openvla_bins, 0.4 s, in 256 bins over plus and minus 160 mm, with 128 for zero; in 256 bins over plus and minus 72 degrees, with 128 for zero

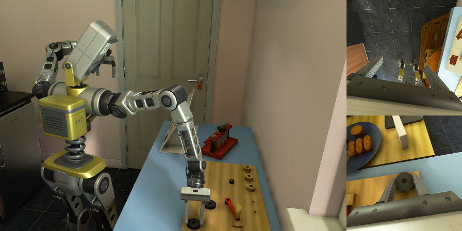R 77 394 1061, -8 94 -34, -100 -6 6, 45. L -425 -256 1786, -3 94 35, 92 16 -36, 110. Base. Camera 1626, 3 -94 -35

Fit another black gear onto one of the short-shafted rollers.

140 102 152 129 116 123 82 128 128 128 128 128 128 255 128 128 128
